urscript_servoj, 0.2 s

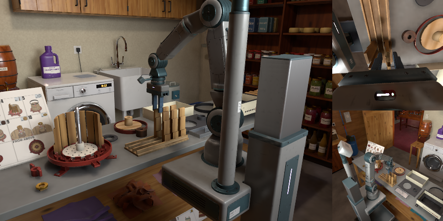R joints -16 4 -9 125 1 51 -85, 418 46 918, 0 1 -100, 100 2 0, 30. Torso joints 402. Base. Camera -539 772 1265, 74 -61 -28, -63 -78 1
servoj([-0.2829, 0.0650, -0.1648, 2.1753, 0.0208, 0.8979, -1.4837])
rq_move(185)
set_torso([0.402])
set_base([0.000, 0.000, 0.0000])

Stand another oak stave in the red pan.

servoj([-0.2802, 0.0852, -0.1635, 2.1980, 0.0260, 0.8542, -1.4884])
